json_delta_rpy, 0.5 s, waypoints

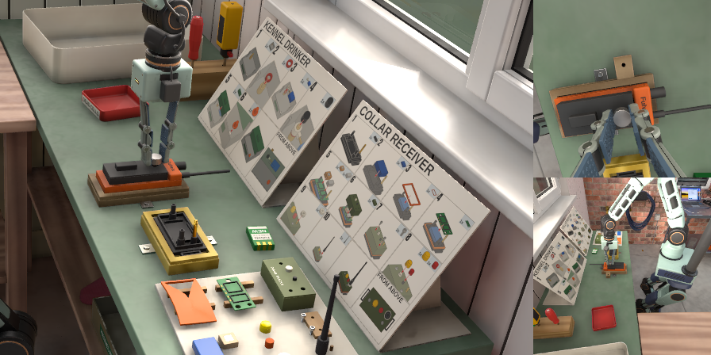R 408 148 904, 0 0 -100, 90 44 0, 23. Base. Camera 415 -1330 1697, 12 87 -49, 99 -7 13

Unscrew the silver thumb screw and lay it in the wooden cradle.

{"arm": {"position": {"x": 0.7, "y": -0.3, "z": 1.6}, "rotation": {"roll": 0.2, "pitch": -0.1, "yaw": 63.7}, "grip": 0.09}}
